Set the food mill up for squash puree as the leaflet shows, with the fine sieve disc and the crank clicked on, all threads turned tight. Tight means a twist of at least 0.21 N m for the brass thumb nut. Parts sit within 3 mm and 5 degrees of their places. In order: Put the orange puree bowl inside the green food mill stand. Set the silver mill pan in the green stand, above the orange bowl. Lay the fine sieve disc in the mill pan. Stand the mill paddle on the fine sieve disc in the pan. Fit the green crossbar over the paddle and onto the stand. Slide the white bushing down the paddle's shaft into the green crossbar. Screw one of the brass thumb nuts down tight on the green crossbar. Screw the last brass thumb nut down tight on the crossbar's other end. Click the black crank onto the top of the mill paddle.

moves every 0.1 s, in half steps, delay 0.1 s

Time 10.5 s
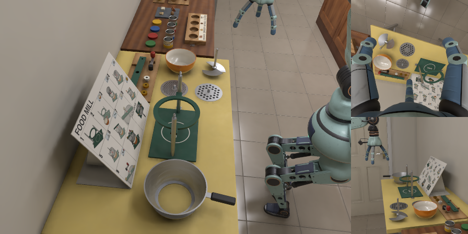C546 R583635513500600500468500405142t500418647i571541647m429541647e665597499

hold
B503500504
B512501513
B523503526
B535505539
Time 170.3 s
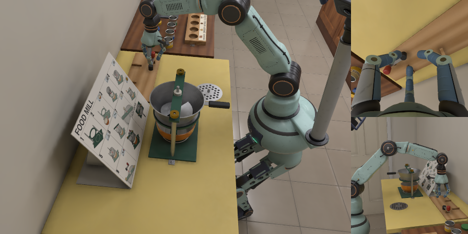C546 R479700544500600499407500463040t500472647i524514647m476514647e557620511

R494508519
hold
R500498500
hold
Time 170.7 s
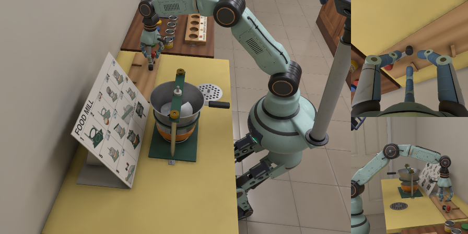C546 R478701549500600500408500460040t500472647i524514647m476514647e555622512

R500506500
R498520502
R498534502
R498550502
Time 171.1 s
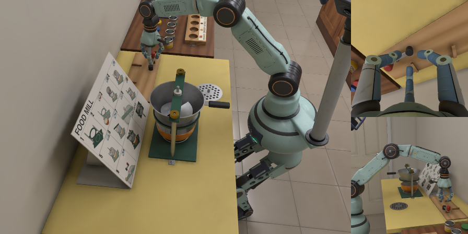C546 R478704549500600500408500460040t500472647i524514647m476514647e555623512

R498554502500502502500
R498544502
R500528500
R500514500
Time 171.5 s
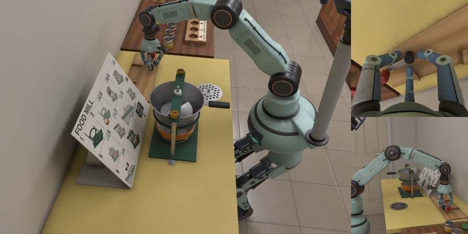C546 R478715549500600500408500461040t500472647i524514647m476514647e553625513

hold
hold
Rt500504500i497498500m503498500
Rt500505500i495497500m504497500
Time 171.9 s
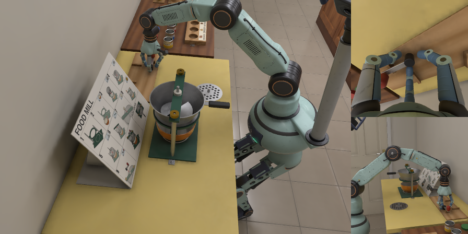C546 R478716549499600500408500461040t500472647i524514647m476514647e553625513

Rt500505500m504497500
Rt500505500i495497500m505497500
Rt500505500i495497500m505497500
Rt500505500i495497500m505497500
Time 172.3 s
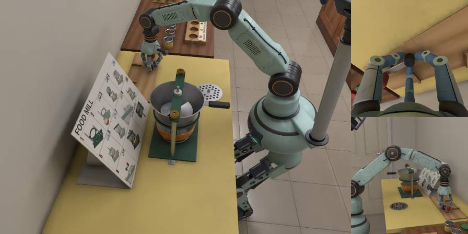C546 R478715549499600500408500461025t500480647i518510647m482510647e553625513

Rt500505500i495497500m505497500
Rt500501500i495497500m501500500
Rt500511495i486492492m515492492
Rt500525485i470483477m530482477
R500500500t500530480i465480469m536479469
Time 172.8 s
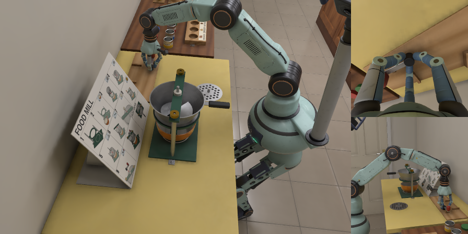C546 R478715549499600500408500461018t500483647i514508647m484509647e553625513

R500490500t500525484i470483476m532482475
R500476500
R500468500t500524486
R500468500
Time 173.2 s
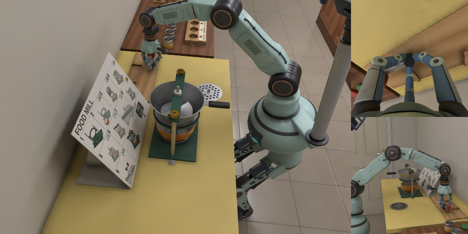C546 R478712549499600500408500461017t500484645i513508646m484509646e554624513

R500478500
hold
hold
hold
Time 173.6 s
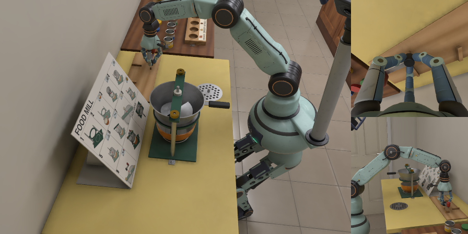C546 R478709549499600500408500461017t500484646i513508646m484509646e554623513

R504488482
R512474461
R521458438
R525448420
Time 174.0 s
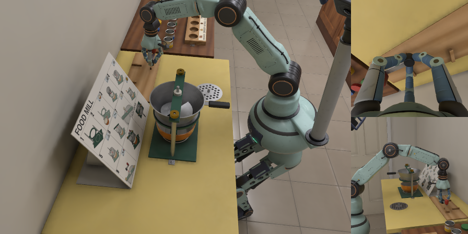C546 R480703541499600500408499461017t500484646i513508646m484509646e558618508

R526440412500498500500t500525484i469482474m533480473
R528434410
R528430412t500528482i466481470m537479468
R528430412500500498500t500531479i463479465m540477463
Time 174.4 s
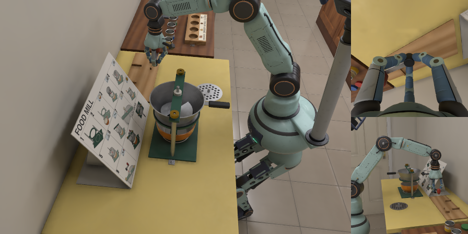C546 R486689522499600501408499460017t500484646i513508646m484509646e568608498

R526428412t500533477i462478462m541476460
R527428414
R527428414500498500500
R525428414
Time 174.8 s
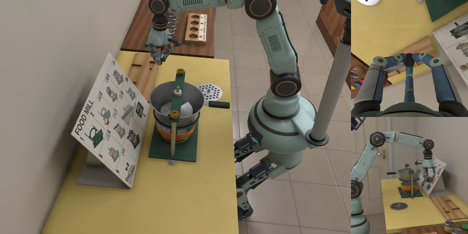C546 R491674503499600502409500460016t500484645i513507646m484509646e578602491

R526430412500500500500
R528434412
R528436409500500498500
R528440407
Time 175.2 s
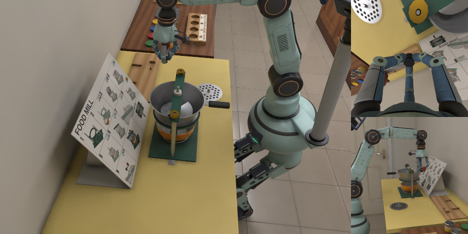C546 R497659483499600502409500460016t500484645i513507646m484509646e585599486

R529444403500498500500
R531450403
R531458401500500500500
R529470399
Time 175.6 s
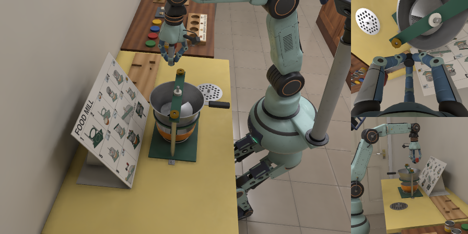C546 R504648462499600503409500459016t500484645i513507646m484509646e588598483

R529496401
R526520412500498500500
R516530449
R504528482t499530479i464480467m539478463
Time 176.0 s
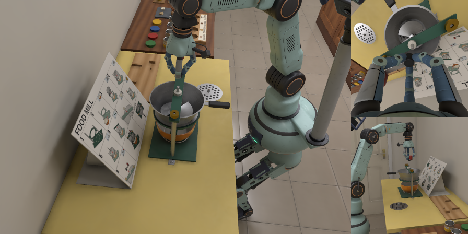C546 R509650444498600504409500458016t500484645i513507646m484509646e588598479

R500516500t499528482i467482472m537479468
Rt499523486i471484478m532482475
Rt499523487
Rt499523486
hold
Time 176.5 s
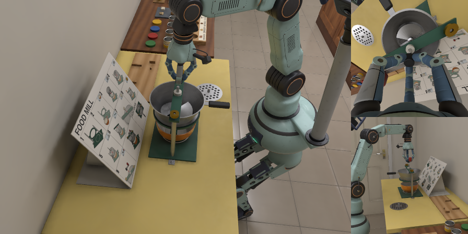C546 R509652444499600504409500458017t500484646i513508646m484509646e588598479

R498504500
R498508500
R498510500502500498500
R498510500
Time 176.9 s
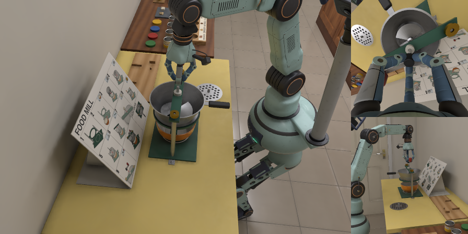C546 R509653444499600504409501458017t500484646i513508646m484509646e588599479

R496510498
R498510498
R500512500502500498500
R500510500
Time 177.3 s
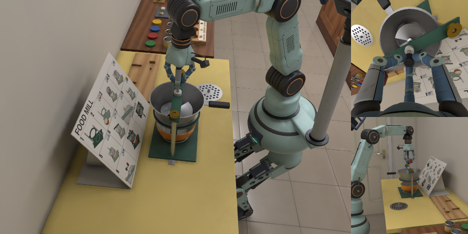C546 R508656444500600505409502458017t500484646i513508646m484509646e587599478

R498510500500500500500
R500510500
R500510500
R500510500t499524486m533482474
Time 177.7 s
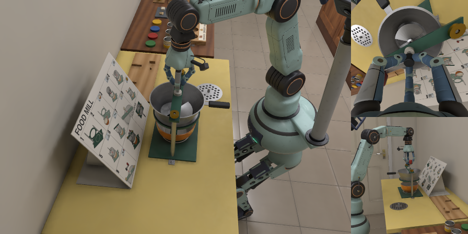C546 R508658444500600505409502458017t500484646i513508646m484509646e587599478

R500510500t499524486
R500510500t499524486
R500510500t499523486
R500512500t499525485i470483476m535481472
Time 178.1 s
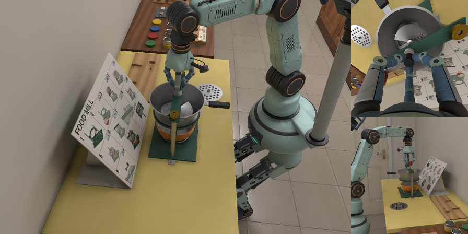C546 R508660444500600505409502458017t500484646i513507646m484509646e587599478

R500516500t499528482i466481471m538479467
R498520500t499531479i463480466m540477462
R498520500t499532477i462480464m541477459
R498518500t499531478i462482466
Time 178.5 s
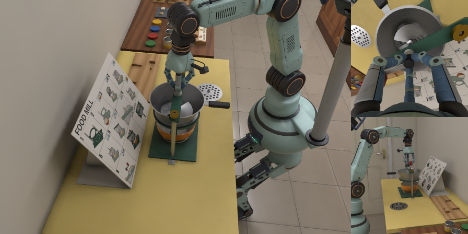C546 R508661444499600505409501458015t500485645i513505644m485509645e587599479

Rt499531479m540477461
R498516500t500531478i462480464m540477463
hold
hold
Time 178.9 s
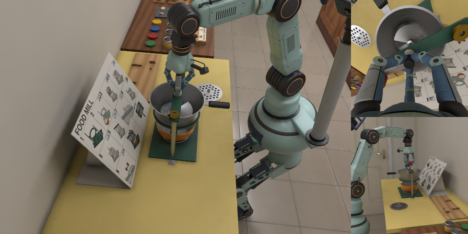C546 R508661444499600505409501458015t500485644i513505644m485509645e587599479

R498500500500500500500
hold
hold
hold
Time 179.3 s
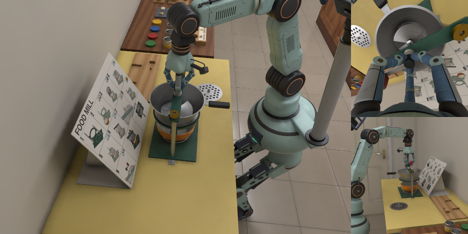C546 R508661444499600505409501458015t500485644i514504645m486510645e587599479

R500500500
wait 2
Ri461482464m538475463
hold
Rt500517491i477490485m523485485
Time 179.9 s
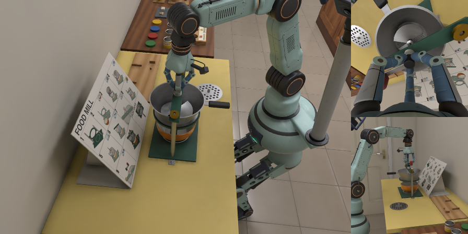C546 R508661444499600505409501458015t500485644i513504645m486510645e587599479

Rt500501500i500499500m501500500
Rt500498500i502501500m499501500
Rt500496500i503501500m497502500
Rt500492500i507505500m494503500
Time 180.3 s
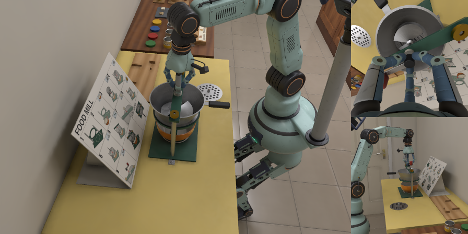C546 R508661444499600505409501458021t500482645i516506645m483511646e587599479

Rt500490501i508507501m493503500
Ri506506501m495502500
Rt500497501
Ri501502501
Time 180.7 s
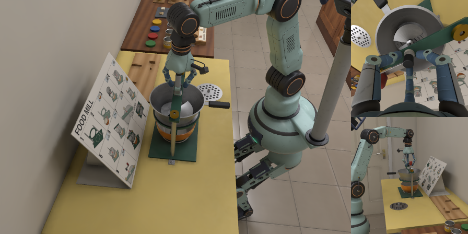C546 R508661444499600505409501458038t500473646i524513647m477514646e587599479

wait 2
R500484500t500494500i505504500m494503500
R502466498500500498500t500489500i509506500m490505500
R518442498
R541426496
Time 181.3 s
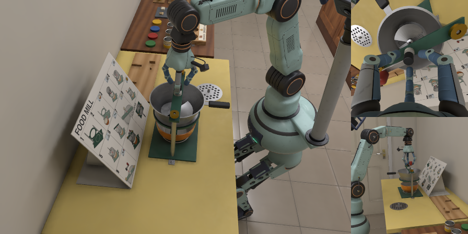C546 R509656444500600505409502458053t500465647i530517647m471517646e588599479

R573432494
R591454492
R581474493
R559484494
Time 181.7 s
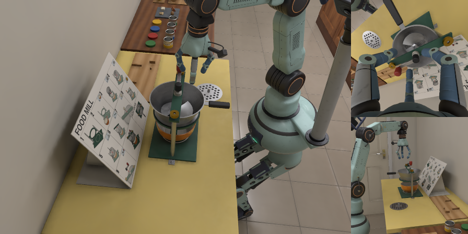C546 R525643442500600505409502458060t500462646i533519647m467519646e600594484

R530492497
hold
hold
R498502500500500500500
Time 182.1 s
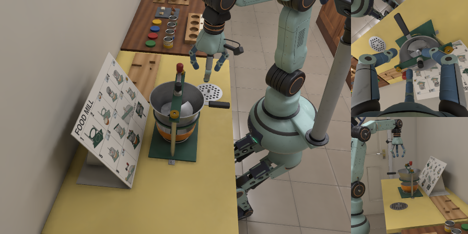C546 R531642441500600505409502458060t500462646i533519647m467519646e602593486

hold
R500500500
hold
hold
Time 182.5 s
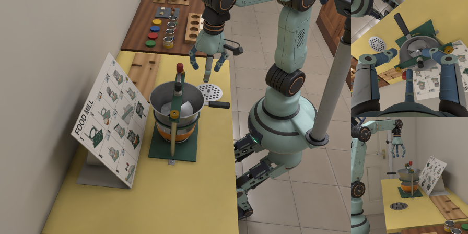C546 R530642441500600505409502458060t500462646i533519647m467519646e602593486

hold
hold
hold
hold
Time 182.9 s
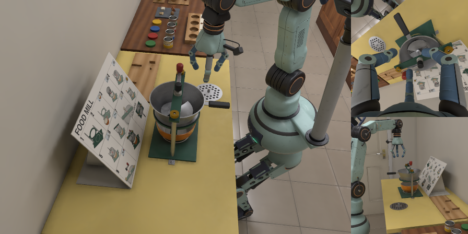C546 R530642441500600505409502458060t500462646i533519647m467519646e602593486

done
